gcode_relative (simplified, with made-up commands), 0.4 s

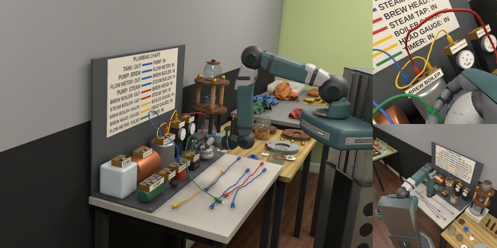R 536 -279 139, 93 7 -35, 9 -100 2, 2, tips 18 34 106, 18 56 109, 7 45 63. Base. Camera 1060 1523 777, -25 -93 -27, -97 24 6

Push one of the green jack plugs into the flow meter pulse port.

G91 G1 X44.3 Y-11.9 Z-14.0 A1.5 B-1.4 C0.8 S0.0
M100 (thumb) 0.9 -0.2 0.1
M100 (index) -0.1 0.3 0.2
M100 (middle) 0.0 0.0 1.2
